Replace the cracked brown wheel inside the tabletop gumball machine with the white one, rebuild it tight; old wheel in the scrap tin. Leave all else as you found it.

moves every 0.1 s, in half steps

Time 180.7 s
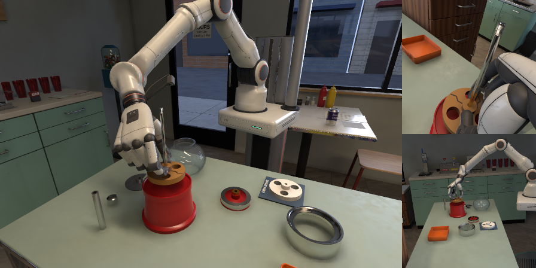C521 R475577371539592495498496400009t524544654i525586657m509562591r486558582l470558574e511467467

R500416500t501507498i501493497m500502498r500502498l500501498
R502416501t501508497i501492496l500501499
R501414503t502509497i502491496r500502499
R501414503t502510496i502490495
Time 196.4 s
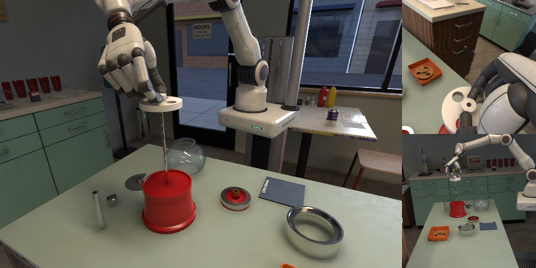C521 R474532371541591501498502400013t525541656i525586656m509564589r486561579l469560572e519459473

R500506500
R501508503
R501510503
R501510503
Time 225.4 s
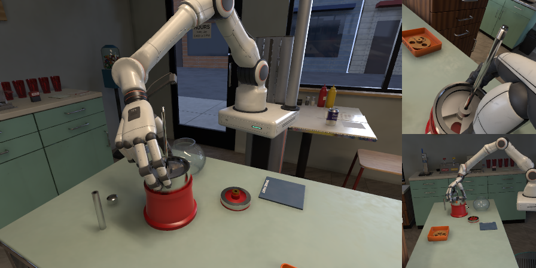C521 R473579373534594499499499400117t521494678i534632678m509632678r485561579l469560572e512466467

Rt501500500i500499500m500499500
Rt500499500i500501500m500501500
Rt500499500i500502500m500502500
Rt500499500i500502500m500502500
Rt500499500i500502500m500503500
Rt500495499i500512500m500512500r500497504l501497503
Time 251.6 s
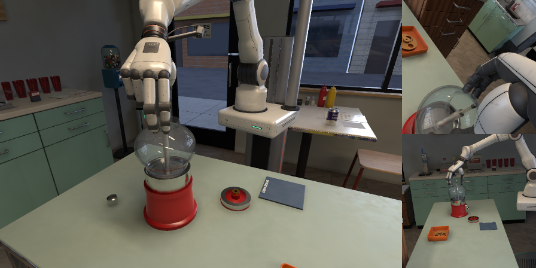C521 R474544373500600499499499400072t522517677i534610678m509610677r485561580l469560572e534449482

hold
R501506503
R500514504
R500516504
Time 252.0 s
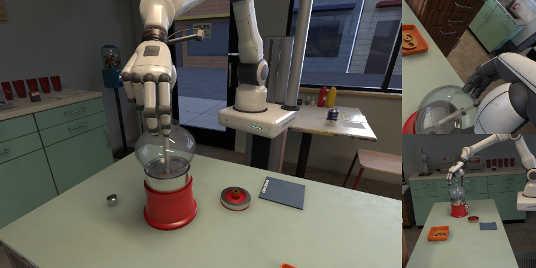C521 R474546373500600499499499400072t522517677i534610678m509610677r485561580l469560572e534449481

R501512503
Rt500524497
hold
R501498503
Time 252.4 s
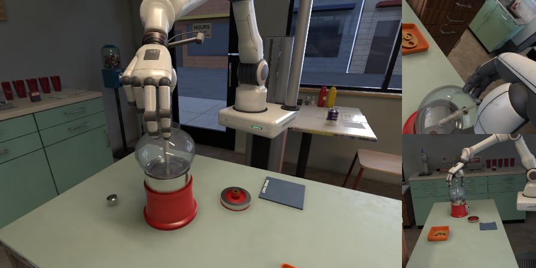C521 R474548373500600499499499400072t521517676i534610678m509610677r485561580l469560572e533449481

hold
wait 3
R501498505
hold
hold
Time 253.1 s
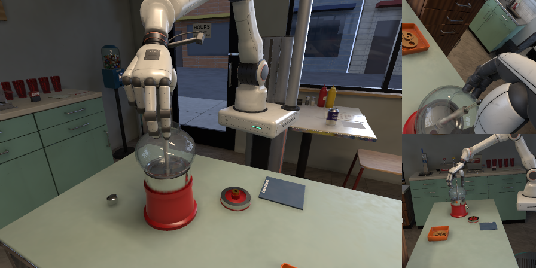C521 R474548373500600499499499400072t521517676i534610678m509610677r485561580l469560572e533449481

hold
R499500502t501512499i499493499m500494499
Rt499500500i500499500m500499500
Rt500499500i500501500m500501500
Rt500499500i500502500m500502500
Rt500499500i500502500m500502500
Rt500498500i500503500m500503500
Rt500493500i500510500m500510500r500499502l501497503
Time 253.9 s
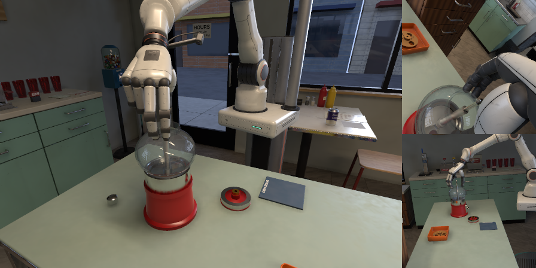C521 R474549373500600499499499400078t521513676i534613678m509613678r485561580l469560572e533449481

Rt500491500i500513500m500513500r500497509l500498504
Rt500495500r500499507l501497508
Rr500499504l501499505
Rr500500503
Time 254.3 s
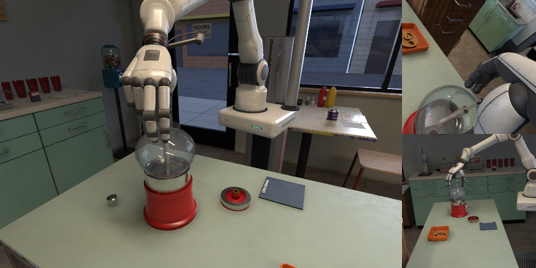C521 R474548373500600499499499400098t521506676i534625678m509625678r485559587l469556579e533449481

Rm499501500r500500503l501500502
R503486502t500496500i499505500m499505500r500500503l500500502
R505466503500498500500t500495500m500506500r500500503l500500502
R519454507500494500500i500504500r500500503l500500503
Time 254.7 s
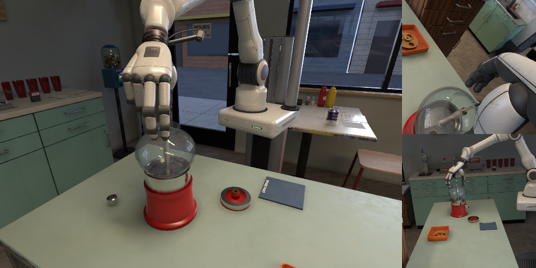C521 R475545373500600499500499400105t521503677i533630678m509630678r486558591l469556582e534449482

R538456511500490500500r500499502l501500502
R562476513500482500500r500499502
R585504517501474498500
R597526520501470498500
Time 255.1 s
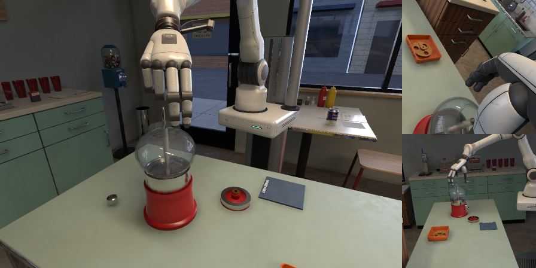C521 R487541376500600499513499401109t521501676i534631678m509631678r486557594l470556584e540446486

R603534521501470498500l500499501
R601538522501470498500
R598544523501470498500
R590556520501472498500l501500500
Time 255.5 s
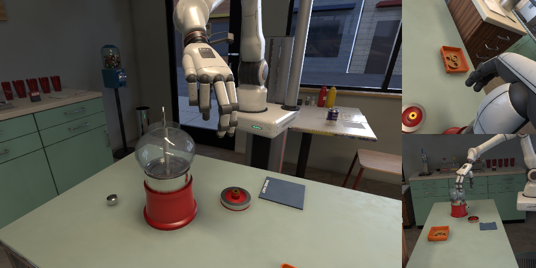C521 R509549380500600499535499406109t521501676i534631678m509631678r486557594l469555585e545444490

R580572517501476498500
R560588512499482497500
R541600510499488497500
R521606508499492497500
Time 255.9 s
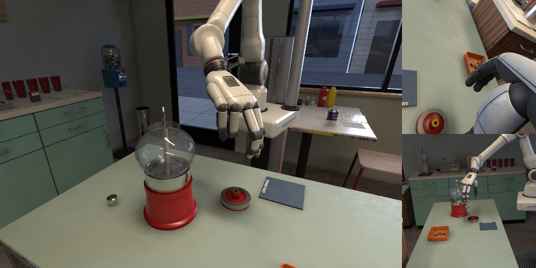C521 R522564383500600499547499412109t521501676i534631678m509631678r486557594l470555585e544445485

R509610505
R501608503
R499602502
R498586503
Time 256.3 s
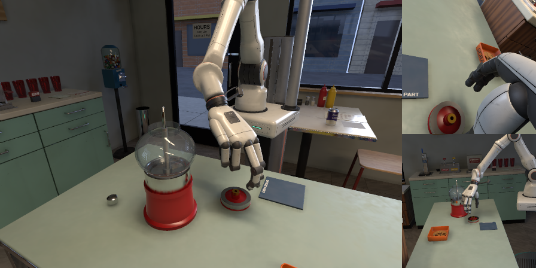C521 R524590384502600500550499413109t521501676i534631678m509631678r486557594l470555585e537452473

R498564503
R498536503
R498514503
hold
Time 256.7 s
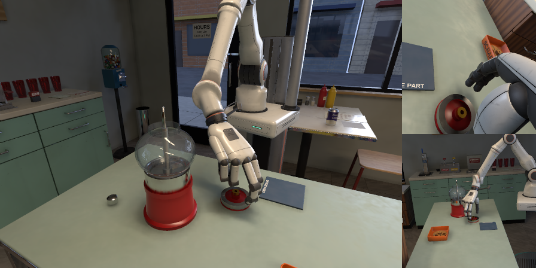C521 R524600384501600500549499413109t521501676i534631678m509631678r486557594l470555585e534455467

hold
hold
hold
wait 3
R499516502
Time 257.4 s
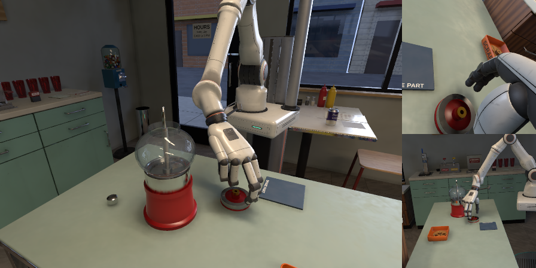C521 R524600384501600499549499413109t521501676i534631678m509631678r486557594l470555585e534455467

R499534502
R499538502
R499530502t500504500i500498500m500497500
R501516503t500506500i500496500m500495500
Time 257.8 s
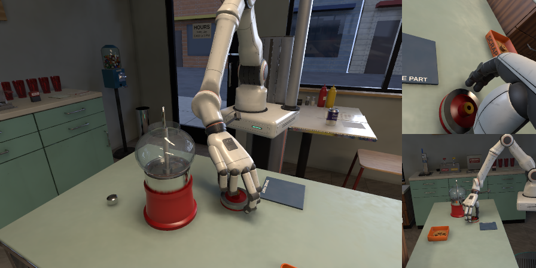C521 R524608384501600499549499413107t521502676i534630678m509631678r486557594l470555585e531459463

R501506503t500506500i500495500m500495500
R501500503t500506500i500495500m500495500
Rt500505500i500495500m500495500
Rt500505500i500495500m500495500
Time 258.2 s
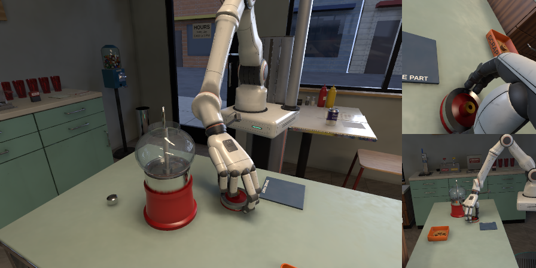C521 R524609384501600499549499413092t521510676i534623678m509623678r486557594l470555585e531460462

Rt500505500i500495500m500495500
Rt500505500i500495500m500495500
Rt500501500i499500500m500500501
Rt501511500i499496500m500496500r500500498l500501498
Rt501522499i499491500m500491499r500500496l501500496
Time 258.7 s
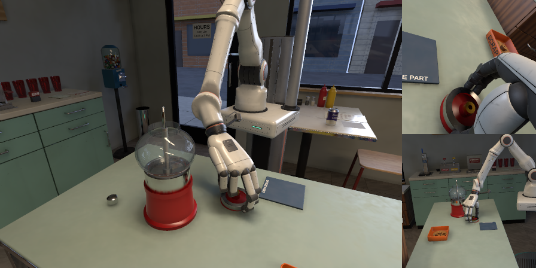C521 R524609384501600499549499413086t522514677i533620678m509620678r486557593l470556584e531460462

Rt501529497i499486499m500486497r500500496l501501496
Rr500500496l501501496
Rt502529497i499484499m500485498r500500496l501501496
Rr500501496
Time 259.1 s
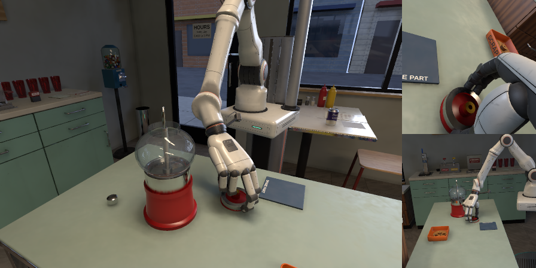C521 R524609384501600499549499413084t521514677i534619678m509619678r486557587l470557578e531460462

Ri499485499r500501496l500501497
Rr500501496l500501497
hold
Rr500501496l500501497
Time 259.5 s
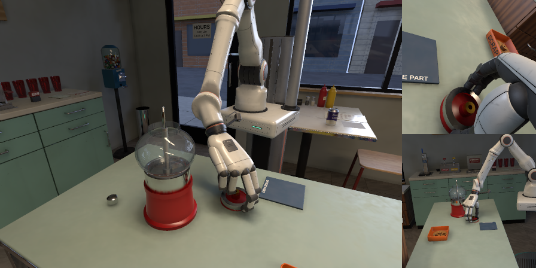C521 R524609384501600499549499413084t521514677i534619678m509619678r486558583l470558575e531460462

R501496503
R501484503
R501468503r499502499l500501499
R499446502
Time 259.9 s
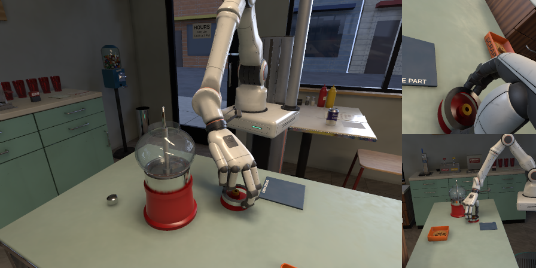C521 R524604384501600499549499413083t521514677i534619678m509618678r486560580l469559573e532458464

R499426502
R499408502
R501396503
R501388503
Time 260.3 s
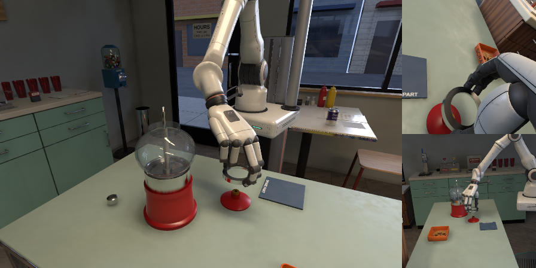C521 R524584384501600499549498413083t521514677i534619678m509618678r486560580l469560572e539450475

R502388501
R500388500
R496390502
R486392501503504499500
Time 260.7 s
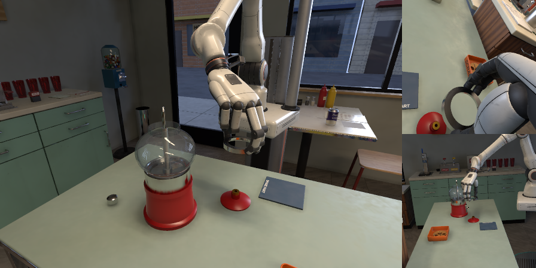C521 R523560384501600499549498413083t521514677i534619678m509618678r486560580l469560572e546445488

R474394496503508499500
R459400495500512500500
R444408493498516499500
R427420490499522497500
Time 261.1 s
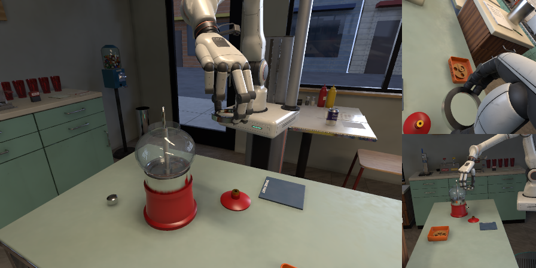C521 R513540381501600498539498408083t521514677i534619678m509618678r486560580l469560572e548443494

R417432488500526500500
R409440486500528500500
R408446487497528501500
R406450486497528501500
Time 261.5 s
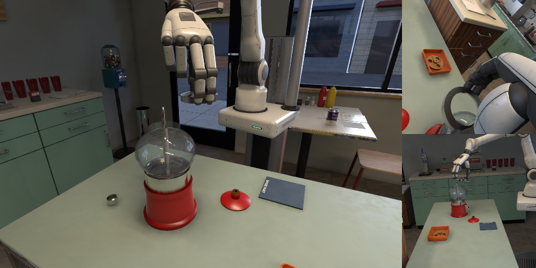C521 R496529378502600497522497402083t521514677i534619678m509618678r486560580l469560572e544444492

R409452488497526501500
R417468488497524501500
R432492490499522502500
R453526493498516503500
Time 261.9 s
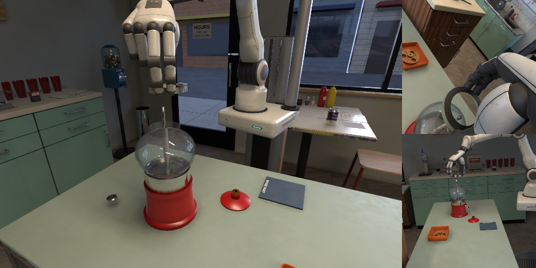C521 R476523374502600496502496400083t521514677i534619678m509618678r486560580l469560572e538446487

R473554498498508503500
R490574501499504502500
R499576502
R503560502
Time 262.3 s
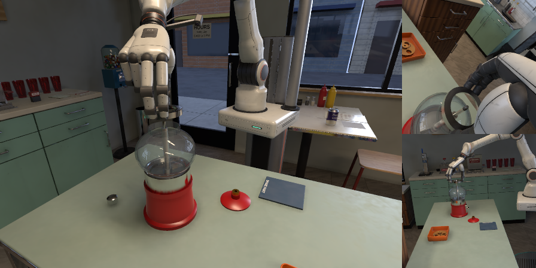C521 R474538374501600496499496400083t521514677i534619678m509618678r486560580l469560572e536448485

R502542504
R501520503
hold
hold
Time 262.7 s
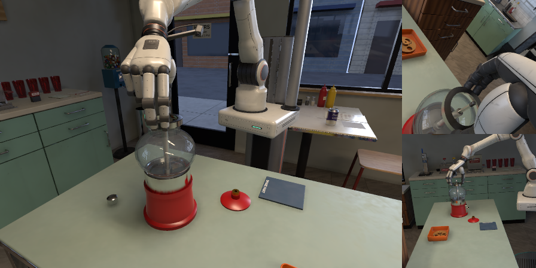C521 R474543374501600496499496400083t521514677i534619678m509618678r486560580l469560572e535448484

R501500503502500501500
R499506502503500502500
R498510499503500502500
R500512500
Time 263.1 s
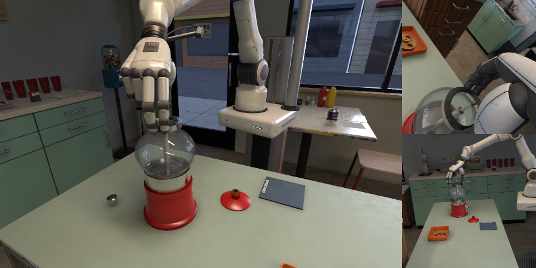C521 R474544374500600498499498400083t521514677i534619678m509618678r486560580l469560572e534449483

R501512503
R501510503
R501506503
hold
hold
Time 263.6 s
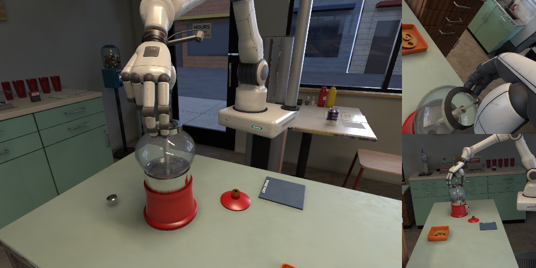C521 R474547374500600498499498400083t521514677i534619678m509618678r486560580l469560572e534449482

hold
Rt501515499i499493500m500493499
Rt500501500i500499500m500499500
Rt500499500i500501500m500501500
Rt500499500i500502500m500502500
Rt500499500i500502500m500502500
Rt500498500i500503500m500503500
Rt500492500i500508500m500508500r500499502l501497503
Rt500490500i500509500m500510500r500497509l500498504
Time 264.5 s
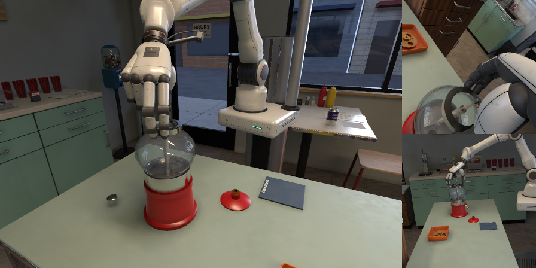C521 R474547374500600498499498400094t521509677i534625678m509624678r486560581l469559573e534449482

Rr500498508l501497508
Rt500497500i499502500r500499504l500499505
Rr500500503l501500503
Rr500499504l501500502
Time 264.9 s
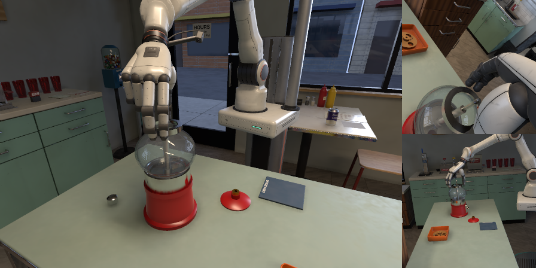C521 R474547374500600498499498400108t521502677i534631678m509631678r486558588l469556580e534449482

R501486503t500505500i500495500m500494500r500500505l501499505
R501468503t500511500i500489500m500489500
R506446501500498500500t500511500i500489500m500488500
R514430499501496498500t500510500i500489500m500488500
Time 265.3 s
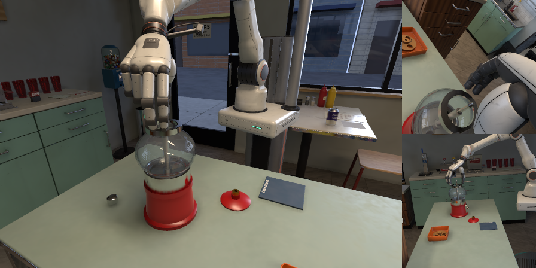C521 R474541374500600498500498400089t521511677i533621678m509621678r486557593l470555585e535448484

R532436493501492498500t500510500i500488500m500488500
R551464488500486500500t500509500i500488500m500488500
R570504483500480500500t500509500i500488500m500488500
R583534481500476500500t500509500i500488500m500489500
